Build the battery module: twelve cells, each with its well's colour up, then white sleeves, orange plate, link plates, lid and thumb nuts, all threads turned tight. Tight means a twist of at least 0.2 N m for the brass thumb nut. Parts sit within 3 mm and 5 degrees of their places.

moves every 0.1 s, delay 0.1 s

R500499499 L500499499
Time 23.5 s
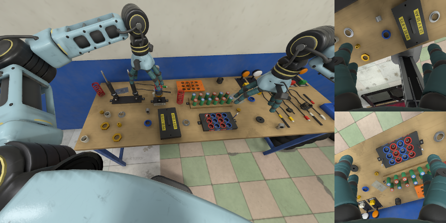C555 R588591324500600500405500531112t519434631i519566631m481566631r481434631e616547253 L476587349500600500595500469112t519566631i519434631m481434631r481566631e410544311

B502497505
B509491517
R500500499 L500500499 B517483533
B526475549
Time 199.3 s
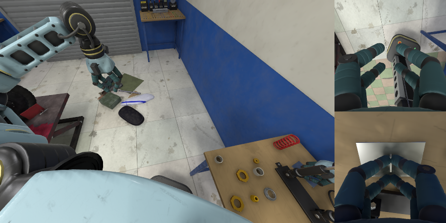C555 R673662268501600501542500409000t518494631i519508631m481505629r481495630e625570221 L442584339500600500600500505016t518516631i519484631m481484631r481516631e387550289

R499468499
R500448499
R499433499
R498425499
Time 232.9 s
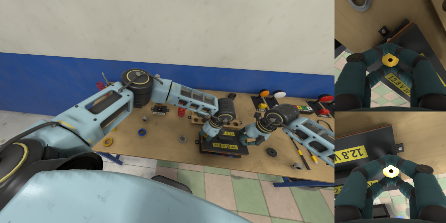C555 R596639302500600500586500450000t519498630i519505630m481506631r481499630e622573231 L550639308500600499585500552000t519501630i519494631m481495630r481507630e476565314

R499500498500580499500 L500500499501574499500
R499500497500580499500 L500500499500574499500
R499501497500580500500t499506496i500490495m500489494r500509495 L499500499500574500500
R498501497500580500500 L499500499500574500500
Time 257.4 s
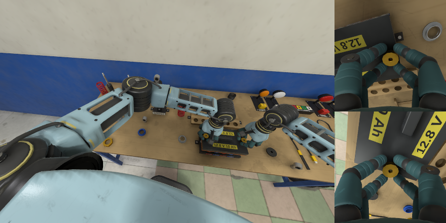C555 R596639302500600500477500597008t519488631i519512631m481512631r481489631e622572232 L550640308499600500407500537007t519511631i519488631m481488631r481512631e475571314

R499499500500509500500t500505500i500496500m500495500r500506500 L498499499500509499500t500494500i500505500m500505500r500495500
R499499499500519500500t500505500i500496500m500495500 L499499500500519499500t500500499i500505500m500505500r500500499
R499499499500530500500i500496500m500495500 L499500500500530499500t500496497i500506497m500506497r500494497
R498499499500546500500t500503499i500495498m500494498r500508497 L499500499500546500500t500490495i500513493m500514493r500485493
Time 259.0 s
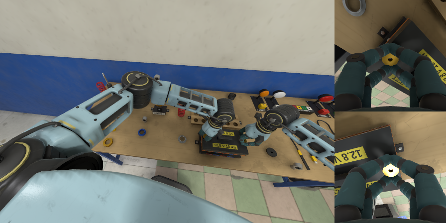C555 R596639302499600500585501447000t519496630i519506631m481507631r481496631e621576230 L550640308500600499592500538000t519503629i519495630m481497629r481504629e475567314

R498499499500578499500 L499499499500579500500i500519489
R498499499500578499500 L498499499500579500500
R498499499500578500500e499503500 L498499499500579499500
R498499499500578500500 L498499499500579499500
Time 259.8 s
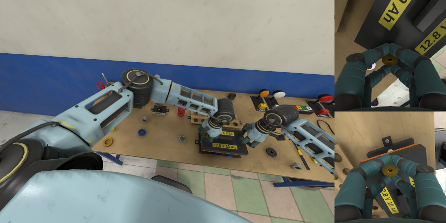C555 R596640302500600500441500419000t519495630i519506631m481505631r481498631e620578230 L550640308500600500530500405000t519502629i519495630m481497629r481504629e476565314

R498499499500579500500m500479488r500520487 L499499499500578500500
R498499499500578500500 L499499499500579500500
R498499499500578500500 L499499499500579500500
R498499499500578500500 L499499499500579500500
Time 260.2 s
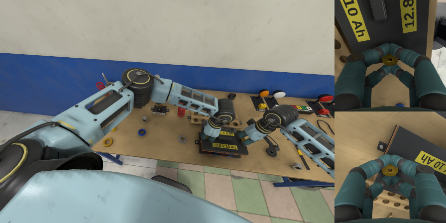C555 R596640302500600500401500489000t519495630i519506631m481505631r481498630e620581230 L550640308499600500450500413000t519502629i519495630m481497629r481504629e476564314

R498499499500578500500r500521488 L499499499500578499500
R498499499500569500500 L499499499500570499500
R498498499500558500500r500520488e499503501 L499499499500558500500
R498499499500539500500r500521487 L499499499500539500500
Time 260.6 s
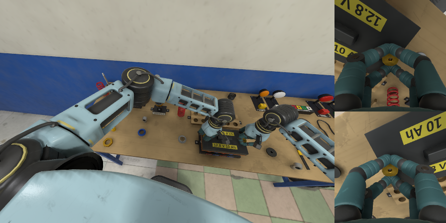C555 R596640303500600500422500562000t519495630i519506631m481505631r481498631e619583229 L550640308500600500403500474000t519502629i519495630m481497629r481505630e476564314

Rr500520488 L499499499500522500500
R498499499500510500500r500520487
hold
hold
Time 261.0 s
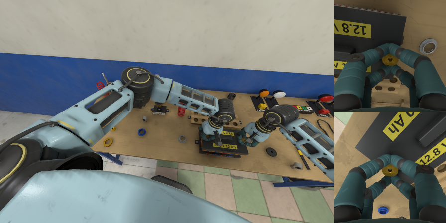C555 R596639303500600499441500580000t519495630i519506631m481505631r481498631e619582230 L550640308500600500400500500000t519502629i519496630m481497629r481505630e476563314

hold
R498499499500499500500t499514493 L499499499500499500500t500492496i500515492m500514492r500485492
R498499499500496500500t499510495i500483491m500483491r500514491 L498499499500497500500t500495498i500511494m500510495r500489494
R498499499500486500500t499501498i500495497m500496496r500501497 L498499499500487500500t499503500i500501498m500499499r500499498
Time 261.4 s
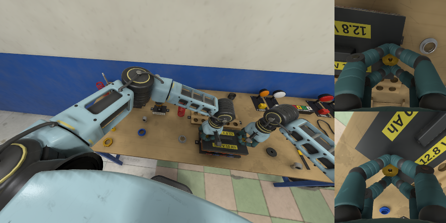C555 R596639303500600499441501581000t519495630i519506631m481505631r481499630e619582230 L550640308500600500400500500000t519502629i519495630m481498629r481505630e476563314

R498499499500473500500t499492500i500506500m500507499r500490500 L498499499500474500500t499510502i500492501m500490502r500508501
R498498499500456500500t500491500i500508500m500510500r500488501 L499499499500456500500t499512502i500490502m500488502r500510502
R498498498500441500500t500493501i500507501m500512502r500487502 L498498499500441500500t500511502i500489502m500488502r500511502
R498498499501431500500i500505501m500507502r500490502 L499499499500431500500r500507502
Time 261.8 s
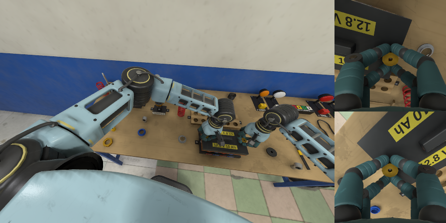C555 R596639302500600499420500560007t519488630i519511630m481511630r481490630e619581230 L550640308500600500404500472006t518512631i519489630m481489631r481511630e476564314

R499499499501427500500m500502501r500497501 L499499499500426500500t500501500i500498500m500498500r500503500
R499500500500425500500i500501500 L499500500500424500500r500500501
R499499499500424499500r500502500 L499500500500423500500i500501500r500499500
R499499500500424499500 L498500499500423500500t500499500m500501500
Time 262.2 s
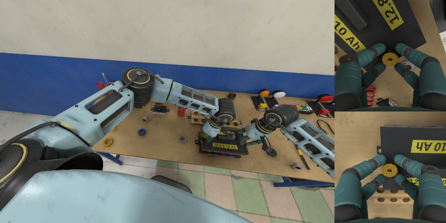C555 R596639303500600500401500489012t519486631i519514631m481515631r481485632e620580230 L550640308499600500451499413013t519515631i519485631m481485631r481515631e476564314

R499499499500424500500 L498499499500423500500
R499499499500424500500 L498499499500423500500
R499499499500424500500 L499499499500423500500
R499499499500423500500 L499500500500423500500
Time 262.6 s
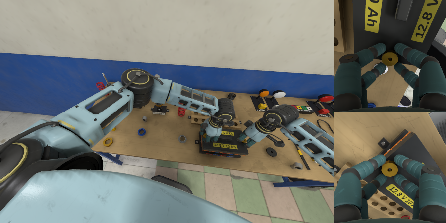C555 R596639303500600500439500421012t519486631i519514631m481514631r481486631e621578230 L550640308500600499529499404012t519514631i519486631m481486631r481514631e476565314

R499499500500423500500 L499500500500423500500
R499499500500423500500 L498499500500423500500
R499499499500424500500 L498499499500423500500
R499499499500424500500 L498499499500423500500
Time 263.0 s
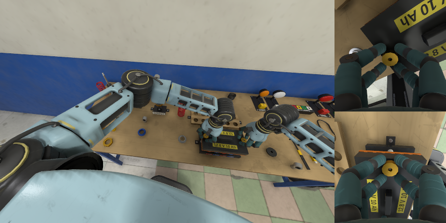C555 R596639303500600500515500401012t519486631i519514631m481514631r481486631e621577230 L550640308500600499589500455012t519514631i519486631m481486631r481514631e475566315

R499499499500424500500 L499499499500423500500
R499499499500424500500 L499500499500423500500e503500499
R499499499500425500500 L499500499500425500500
R499499499500434500500 L499500499500434500500
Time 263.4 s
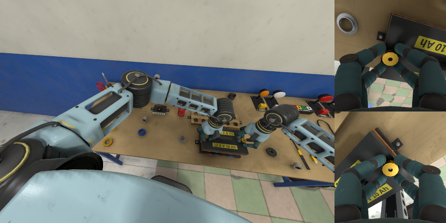C555 R596639303500600500581500442012t519486631i519514631m481514631r481486631e621575231 L550640308500600500594500534012t519514631i519486631m481486631r481514631e475566315

R498499500500446500500 L499499499500446500500
R498499500500465500500 L499499499500465500500
hold
L499499499500492500500
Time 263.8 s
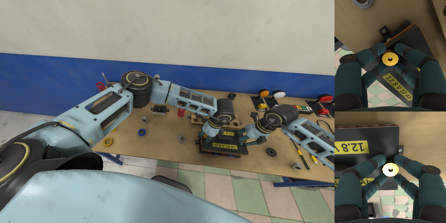C555 R596639303500600500600500493012t519486631i519514631m481514631r481486631e621575231 L550640308501600500563500578012t519514631i519486631m481486631r481514631e475567315

hold
hold
hold
R499500499t500505500i500495500m500495500r500506500 L498500500500501500500t500495500i500505500m500505500r500495500
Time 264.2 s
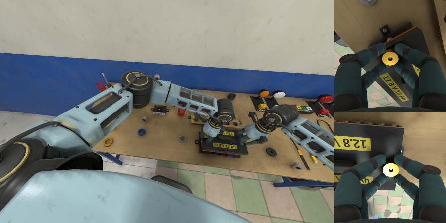C555 R596639303500600500600500497012t519486631i519514631m481514631r481486631e621575231 L550640308500600500560500580012t519514631i519486631m481486631r481514631e475567315

R500500499500502500500 L498500500500502500500
R500500499500506500500t500505500m500495500r500506500 L498500500500506500500t500495500m500505500r500495500
R500499500500511500500t500505500i500495500m500494500r500506500 L498500499500510500500t500495500i500505500m500505500r500494500
R499499500500521500500t500505500i500495500m500495500 L499499499500521500500t500495500i500505500m500505500r500495500
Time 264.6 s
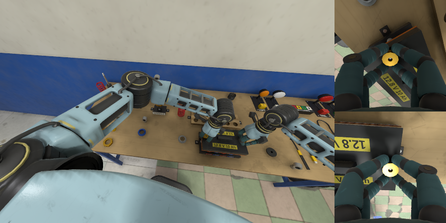C555 R596640303500600500600500492001t519492631i519509631m481509631r481492632e621575231 L550640308500600500563500577001t519508631i519491631m481491631r481509631e475567315

R499499500500533500500i500495500m500495500 L499499499500533500500m500505500r500495500
R499499499501548500500t500506497i500492496m500491496r500510495e500500500 L499499499500548500500t500496498i500504498m500505498r500494497
R499500499501560500500t500510494i500485492m500484491r500516491 L499500500500561500500t500491496i500513494m500512494r500486494
R499500499500568500500t500514492i500480488m500478487r500522487 L499500500500569500500t500487494i500520490m500519490r500480489
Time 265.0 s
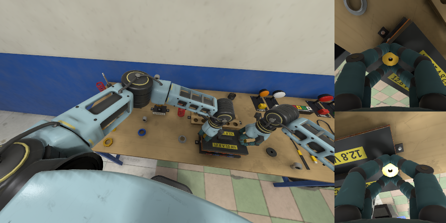C555 R596640303499600500588501452000t519494631i519506631m481507631r481495631e622575231 L550640308500600500590500545000t519505631i519493631m481494631r481507632e475566314

R498499499500572500500t500515493i500479488m500477487r500523487 L498499500500573500500t500485492i500523487m500522487r500476486
R498499499500574500500t500514493r500522487 L498499499500574499500
R498499500500574499500 L498499499500575499500
R499499499500574500500 L498499499500575499500
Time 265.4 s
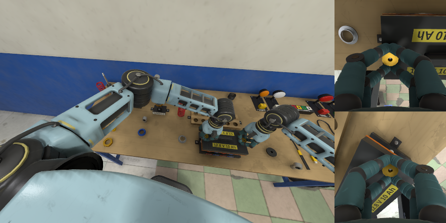C555 R596640303499600501539501408000t519495631i519505630m481506631r481496631e621576230 L550640308500600499598500479000t519504630i519493631m481495630r481506631e475566314

R499499499500574500500 L498499499500575500500
R499499499500575500500 L499499500500575500500
R499499499500575500500 L499499500500575500500
R499498499500575500500 L499499499500575499500
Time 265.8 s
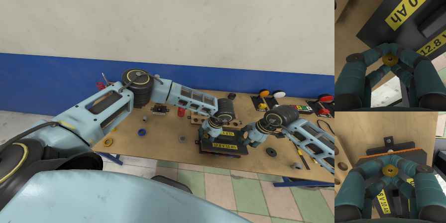C555 R596640303500600501454500411000t519495631i519505630m481506631r481496631e621578230 L550640308499600499546500411000t519504630i519493631m481495630r481506631e476565314

R498498500500574500500 L498499499500575499500
R498499500500574500500e498504502 L498499499500575499500
R499499500500575500500 L499499499500575500500
R498499499500575500500t499513494i500482490m500480489r500519489 L499499499500575500500
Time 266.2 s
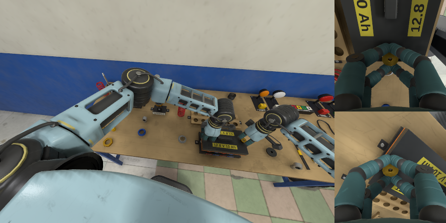C555 R596640303500600501405500469000t519495631i519505630m481507631r481496631e620580230 L549640308500600500469500405000t519504630i519493631m481495630r481506631e476564315

R498499499500575500500t499510495i500486493m500484491r500515492 L499499499500576500500
R498499499500575500500 L499499499500576499500
R500499499499573500500 L499499499500574499500
R499499499500564500500t500510495i500486492m500481490r500517490 L499499499500565500500
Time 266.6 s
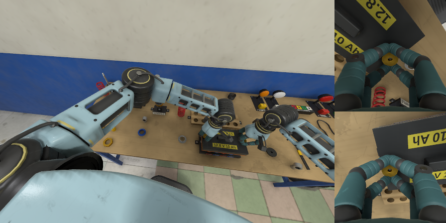C555 R596640303500600500411500545000t519495630i519503630m481506630r481498630e619581230 L550640308500600500411500455000t519504630i519493631m481495630r481506631e476564314

R499499500500553500500t500510496i500488494m500484493r500513493 L498499499500553500500
R499499499500535500500m500484492 L499499499500535500500t500489494i500520489m500517490r500480489
R499499499t499512494i500486492m500481490r500515492 Lt500491495i500517491m500514492r500483491
Rt499514493i500484490m500478488r500517490 Li500518491m500515492r500482490
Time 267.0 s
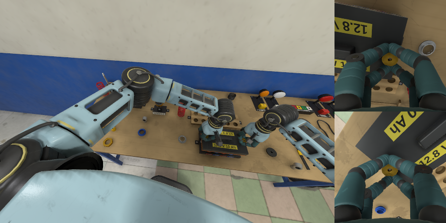C555 R596640303500600500440500580000t519493631i519503630m481508632r481499630e619583229 L550640308500600500400500499000t519503630i519493631m481496630r481506631e476563314

Rt499516492i500481489m500476487r500519489 Lt499489494i500520489m500517490r500480489
Rm500475486r500519488 Lt499488493i500522488m500519489r500478487
Lt499487493i500523487m500520488r500477486
hold
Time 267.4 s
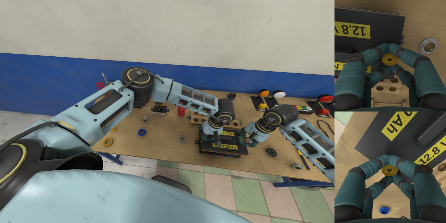C555 R596640303500600499441500581000t519493631i519503630m481509632r481499630e619583230 L550640308500600500400500501000t519503630i519493631m481496630r481506631e476563314

Lt500487493
L499498499
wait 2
Rt500513493i500485490m500478488r500515490 Lt500490495i500520489m500517490r500480489
R499499499500497499500t500501497i500499497m500493495r500500497 L499498498500497500500t500502498i500505495m500503496r500495495
R499499499500487499500t500487500i500515501m500510499r500483501 L499498498500487500500t500516501i500489499m500486500r500512499
R499499498500475500500t499482501i500521502m500516500r500477502 L499498499500474500500t499520501i500483500m500480501r500518500
R499498498500459500500t499484501i500521502r500475502 L499499499501458500500t499518502i500483502m500480502
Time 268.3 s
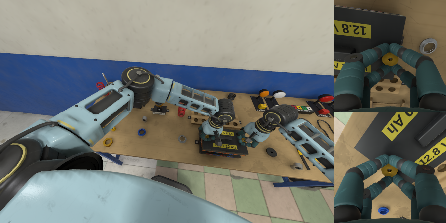C555 R596640303500600499436501577005t519487631i519509629m481512631r481493629e619583229 L550640308500600500400500495006t519512630i519489630m481491629r481511630e476563314

R499499499500445500500t500492500i500513501m500510500r500482501 L498500499501444500500i500489501
R498499500500436500500i500505500r500494500 L498500500500435500500t500503500m500495500
R498500500500431500500 L498500500500430500500
R498499500500430500500r500502500 L499499500500428500500
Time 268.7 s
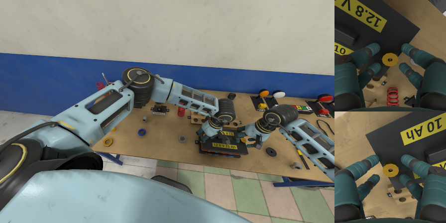C555 R596640303501600500405501532033t519475631i519525631m481524631r481473631e619581230 L550640308499600500418500442033t518525631i519476631m481475631r481524631e476564315

R499499499500429500500r500502500 L499499499500428500500
R499499499500429500500 L499499499500428500500
R499499499500429500500 L498500499500428500500
R499499499500429500500 L498500499500428500500
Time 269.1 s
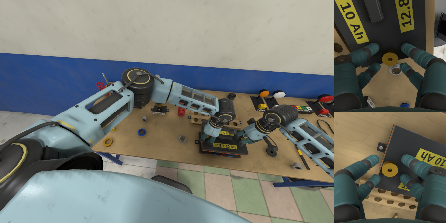C555 R596640303500600500409500459033t519475631i519525631m481525631r481475631e620579230 L550640308499600500480499402033t518525631i519475631m481475631r481525631e476564314

R499499499500429500500 L498500499500427500500
R498499500500429500500 L498499498500427500500
R496499499500429500500 L497499497501427500500
R493500498500429500500 L497499494501428500500
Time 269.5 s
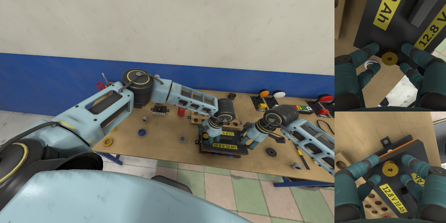C555 R596640303500600500461500408033t519475631i519525631m481525631r481475631e621578230 L550640308500600499554500416033t518525631i519475631m481475631r481525631e476565314

R491499496500429500500 L497500492500428500500
R491500493500429500500 L499500489500428500500
R493499491500430500500e504491497 L502500489500429500500
R495499490500438500500 L504500490500437500500
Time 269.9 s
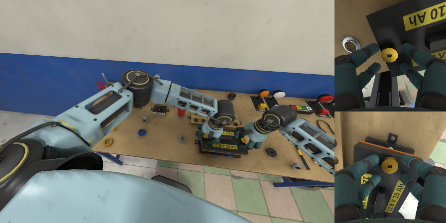C555 R594640302500600500534500406033t519475631i519525631m481525631r481475631e621577230 L549640305500600500597500476033t518525631i519475631m481475631r481525631e476566314

R497499491500449500500 L505500493500448500500
R498500493500466501500 L504500495500465500500
R499500496500481500500
L500499498
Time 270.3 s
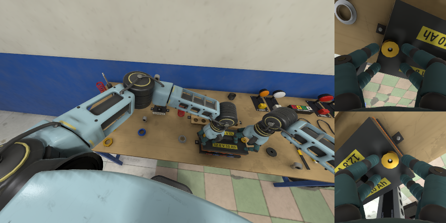C555 R593640299500600500576500435033t519475631i519525631m481525631r481475631e622574229 L551640304500600500596500528033t518525631i519475631m481475631r481525631e477567314

R499499499
hold
hold
R499498499t500505500i500495500m500495500r500505500 L499499500t500495500i500505500m500504500r500495500
L498499501
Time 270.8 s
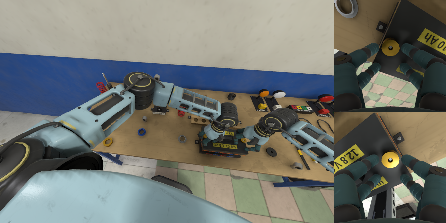C555 R593640299500600500579500439033t519476631i519525631m481525631r481475631e622574229 L551640303500600500595500532033t518525631i519475631m481475631r481525631e477567313

Rt500505500i500495500 Lt500495500i500505500m500504500r500495500
Rt500505500i500495500m500495500r500505500 Lt500495500i500505500m500504500r500495500
R499500499t499500500i500495500m500495500 L499500500t501500500i500505500m500504500r500495500
Ri500500499m500495500r500504500 Li500500499m500504501r500495500
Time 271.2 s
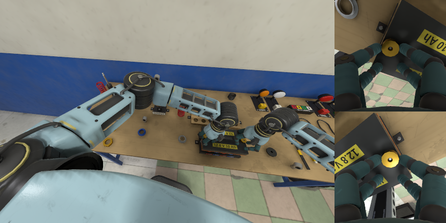C555 R593639299500600500579500439024t519480632i519520631m481519631r481481631e622574229 L551640304500600500595500532024t518520632i519480631m481480631r481519631e477567314

Ri500500499m500495500r500505500 Lm500504501r500495500
Rm500495500 Lm500505500r500495500
Rt501501500m500495500r500504500 Lt499500500m500506500r500495500
Ri500501500m500495500r500504500 Li500499501m500506500r500495500
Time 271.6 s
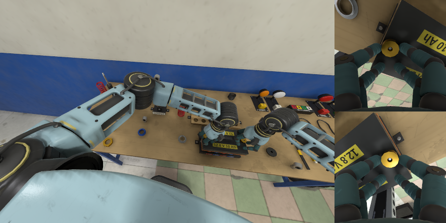C555 R593639299500600500579500439025t518479631i519520631m481514631r481485631e622574229 L551640304500600500595500532026t519521631i519479631m481484632r481514631e477567314

Rm500495500r500504500 Lm500506500r500495500
Rm500495500r500504500 Lm500506500r500495500
Rm500495500r500505500 Lm500506500r500495500
R499499500500501500500m500496500 L498499499500501500500t500495498i500508498m500507497r500493497
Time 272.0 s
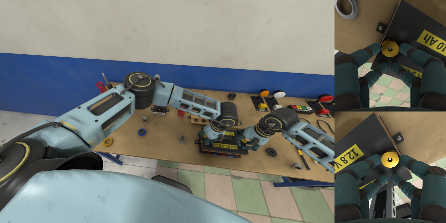C555 R593640299500600500579500439026t519479631i519521631m481508631r481490631e622574228 L551640304500600500595500532027t518521631i519478632m481492631r481507631e477567313

R498499500500505500500m500497500r500505500 L497499499500505500500t500484494i500524490m500521488r500479488
R498499501500510500500t500507498i500493498m500493497r500507497 L497499499500510500500t500475488i500537480m500532476r500468476
R497499501500516500500t500516494i500478492m500479488r500520488 L496499499500516500500t500473486i500539476m500535472r500465472
R496499502500521500500t500517493i500476490m500477485r500522486 L495499498500521499500t500474487i500538477m500534473r500466473
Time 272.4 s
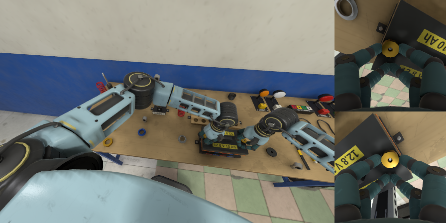C555 R593640299500600500575500434022t519481631i519520630m481506631r481493631e622575229 L551640304500600500596500527020t518518630i519482631m481495630r481505630e477567314

R496499502500524500500i500478491m500478487 L494499498500524499500
R496499502500526500500t500516494i500477490m500477486r500522487 L494499499500526499500
R497498502500526500500t500518492i500474487m500474483r500525484 L494499500500526500500
R497498503501527500500t500521491i500470485m500471480r500528481 L494499500501527500500
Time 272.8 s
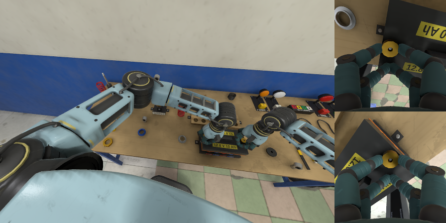C555 R592640300499600500557500418019t518483630i519518630m481504630r481494630e621576230 L550640303500600499600500502018t519517630i519483630m481495630r481504630e475566314

R497498503501527500500t500523489i500467481m500468476r500531477 L494499500501527500500
R497499503500526499500t501525488i500464479m500465473r500534474 L494499500501526500500
R497499502500522499500t501525487i500464478m500465472 L495499500500521500500
R498499502500517499500 L496499500500516500500
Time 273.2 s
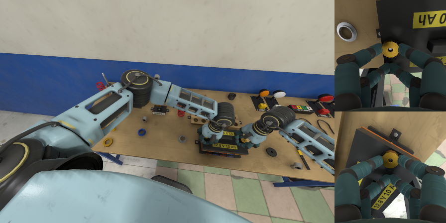C555 R592640301499600500533501406018t518483630i519518630m481504630r481495630e621577231 L548640304500600500597500475018t519517630i519483630m481495630r481504630e474566315

R498498501500513500500 L496498500500512500500
R498498501500510500500 L497498500500510500500
R498498500500510500500 L497499500500509500500
R498498500500510500500 L497499500500509499500
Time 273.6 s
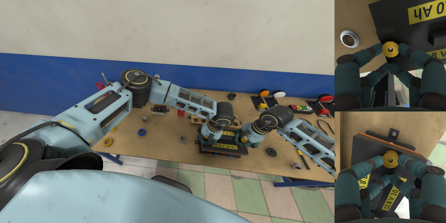C555 R591640302500600500520500402018t518483630i519518630m481504630r481495630e620577231 L548640304500600500592500462018t519517630i519483630m481495630r481504630e474566315

R498498500500510500500 L497499500500509499500
R499498501500509500500 L497499500500509499500
R499498501501509499500 L497499500500509500500
R499499499500498500500 L499499499500498500500
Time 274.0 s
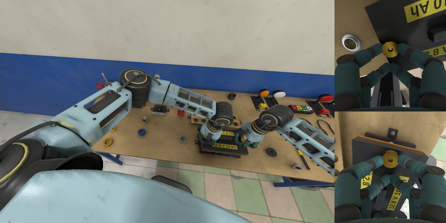C555 R591640302499600500512500401018t518483630i519518630m481504630r481495630e620577231 L547640304500600499589500455018t519517630i519483630m481495630r481504630e474565315

Ri499464478
Ri499463478
Ri499464478
Ri498463478
